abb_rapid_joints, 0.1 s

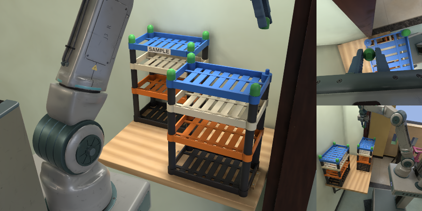R joints 15 26 -19 67 -12 84 74, 491 -323 1235, -10 -33 -94, -96 28 1, 24. Torso joints 523. Base. Camera -438 -397 1473, 81 33 -47, 37 -93 -3
MoveAbsJ [15.4,25.7,-19.0,67.0,-12.0,84.3,74.2], vmax, fine, tool0;
g_MoveTo 24.0;
Set_torso [523.3];
Set_base [0.0,0.0,0.0];

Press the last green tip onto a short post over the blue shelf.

MoveAbsJ [16.2,27.1,-19.3,73.1,-11.6,76.4,74.8], vmax, fine, tool0;
g_MoveTo 0.0;
